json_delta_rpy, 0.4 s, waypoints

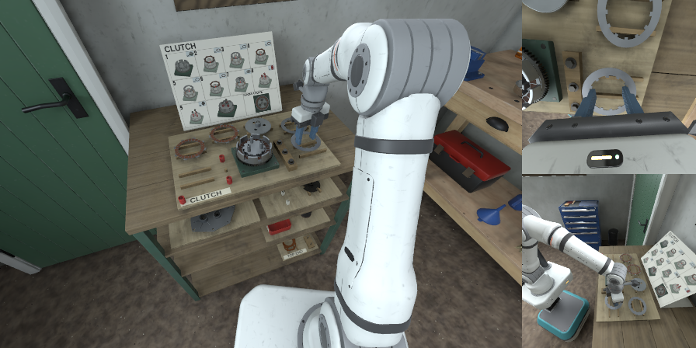R 608 64 69, -1 0 -100, 57 -82 -1, 48. Camera 2 157 569, 65 6 -76, 10 -100 0

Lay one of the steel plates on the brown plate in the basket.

{"arm": {"position": {"x": -26.5, "y": 75.2, "z": 47.8}, "rotation": {"roll": -0.1, "pitch": -0.1, "yaw": -4.3}, "grip": 0.46}}
